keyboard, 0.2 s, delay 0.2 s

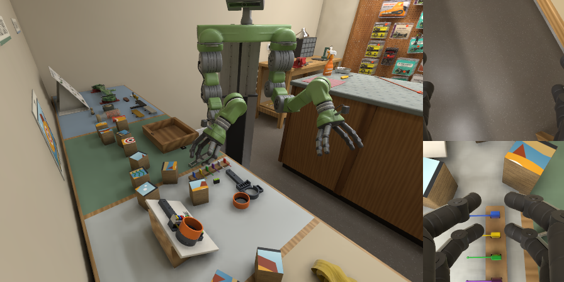R -52 459 658, -57 71 -42, -60 0 80, 22, tips 18 -19 147, 18 19 147, -18 19 147, -18 -19 147. L 474 409 649, 19 71 -68, -96 0 -27, 126, tips 18 74 147, 18 -74 147, -18 -74 147, -18 74 147. Base. Camera 1430, 0 50 87, 100 0 0

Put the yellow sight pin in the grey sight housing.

R> a2 f22
